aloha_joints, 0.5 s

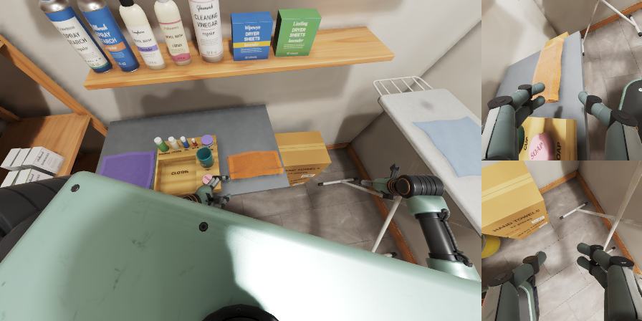R joints -8 44 104 32 -73 106, 465 -460 76, 36 -13 -92, -9 -99 11, 47, tips 0 -32 145, 12 31 147, -12 31 147. L joints -54 -2 134 44 -44 -14, 290 122 102, 65 -47 -60, -76 -35 -55, 51, tips 0 34 145, 12 -33 147, -12 -34 147. Torso joints 706. Base. Camera 112 15 728, 45 12 -89, 26 -97 0
[-0.934, -0.041, 2.346, 0.764, -0.762, -0.243, 0.40, 0.000, 0.034, 0.145, 0.012, -0.033, 0.147, -0.012, -0.034, 0.147, -0.148, 0.776, 1.819, 0.562, -1.266, 1.842, 0.37, 0.000, -0.032, 0.145, 0.012, 0.031, 0.147, -0.012, 0.031, 0.147, 0.706, 0.000, 0.000, 0.000]

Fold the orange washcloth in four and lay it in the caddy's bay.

[-0.968, -0.029, 2.357, 0.808, -0.724, -0.282, 0.41, 0.000, 0.035, 0.145, 0.012, -0.034, 0.146, -0.012, -0.033, 0.147, -0.116, 0.843, 1.740, 0.608, -1.264, 2.054, 0.37, 0.000, -0.033, 0.145, 0.012, 0.031, 0.147, -0.012, 0.032, 0.147, 0.706, 0.000, 0.000, 0.000]
